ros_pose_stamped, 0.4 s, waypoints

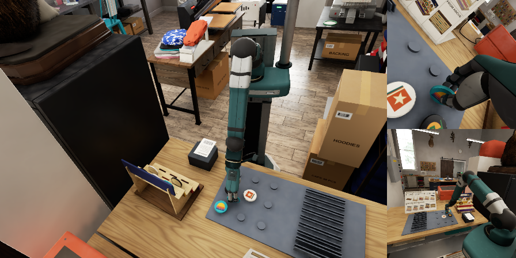R 671 -24 942, 5 0 -100, 100 -7 5, 12, tips 15 33 125, 24 60 126, 7 61 126. Base. Camera 1194 41 1845, -69 -26 -68, -23 96 -13
pose: {position: {x: 0.6714, y: -0.0237, z: 0.9421}, orientation: {x: 0.730, y: 0.683, z: 0.018, w: 0.019}}
gripper: {position: 0.0120}
thumb: {thumb_x: 0.0151, thumb_y: 0.0332, thumb_z: 0.1249}
index: {index_x: 0.0243, index_y: 0.0598, index_z: 0.1260}
middle: {middle_x: 0.0067, middle_y: 0.0606, middle_z: 0.1257}
base: {forward: 0.0000, left: 0.0000, turn_left: 0.000}

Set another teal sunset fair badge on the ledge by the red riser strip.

pose: {position: {x: 0.6715, y: -0.0235, z: 0.9420}, orientation: {x: 0.730, y: 0.683, z: 0.018, w: 0.018}}
gripper: {position: 0.0000}
thumb: {thumb_x: 0.0150, thumb_y: 0.0402, thumb_z: 0.1249}
index: {index_x: 0.0243, index_y: 0.0528, index_z: 0.1260}
middle: {middle_x: 0.0066, middle_y: 0.0546, middle_z: 0.1257}
base: {forward: 0.0001, left: 0.0000, turn_left: 0.000}
